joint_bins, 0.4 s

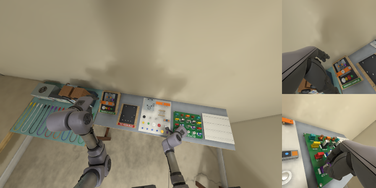R joints -28 -6 93 -54 -54 89, 265 -334 48, 5 -9 -99, 44 -89 10, 5, tips 16 37 124, 21 59 126, 5 56 125, -12 43 55, -28 41 51. L joints 8 -1 139 2 -106 -9, 427 264 374, 7 6 -100, -99 15 -6, 96, tips 15 12 123, 26 -105 124, 5 -106 125, -16 -106 122, -40 -102 103. Torso joints 738. Base. Head -6 64. Camera 221 -6 930, 43 -4 -90, -10 -100 0

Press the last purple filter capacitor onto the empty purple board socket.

129 128 120 124 131 135 0 129 135 118 128 124 125 128 124 125 128 128 128 128 128 128 128 128 128 128 128 128 255 128 128 128 128 128 128 128 128 128 128 128 128 128 128 128 128 128 128 128 128 128
